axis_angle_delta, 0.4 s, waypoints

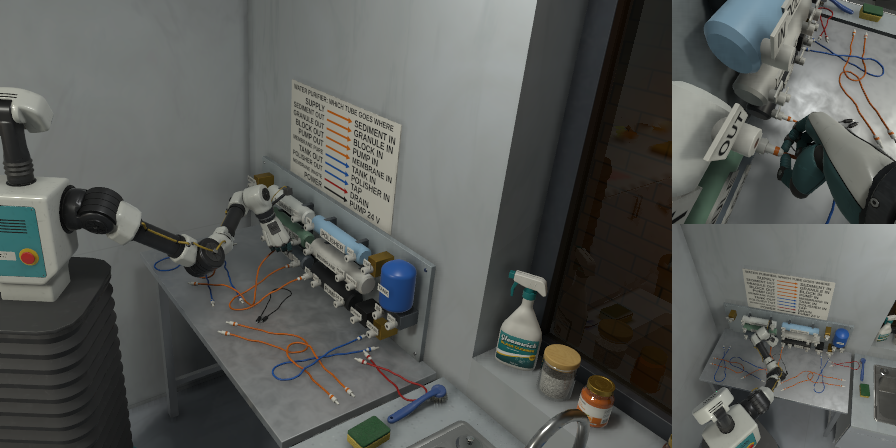R 449 -634 970, 54 -13 -83, -76 -51 -41, 0, tips 14 38 106, 19 54 109, 6 45 63, -10 43 56, -22 42 51. Base. Camera -1404 -770 1970, 90 -2 -44, 0 -100 5

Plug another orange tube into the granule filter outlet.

position: 0.2 -0.2 0.3; rotation: -0.42 -0.09 0.90 0.7; thumb: 0.5 1.1 -0.6; index: 0.2 -1.3 -0.8; middle: 0.0 0.0 0.0; ring: 0.0 0.0 0.0; little: 0.1 -0.1 0.1
base: 0.0 0.0 0.0
